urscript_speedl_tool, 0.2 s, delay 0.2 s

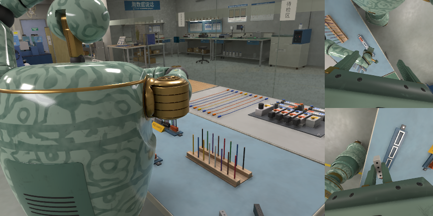R -217 413 1028, 0 100 0, 40 0 92, 16. L -293 36 915, 0 100 0, -99 0 15, 110. Base. Camera 1405, -2 34 94, 100 6 0

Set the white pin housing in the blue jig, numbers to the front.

speedl(in_tool([0.000, 0.000, 0.000, 0.00, 0.00, 0.00]), a=5) # right
rq_move(254) # right
speedl(in_tool([0.000, 0.000, 0.000, 0.00, 0.00, 0.00]), a=5) # left
rq_move(0) # left
set_base([0.051, 0.134, -0.26])
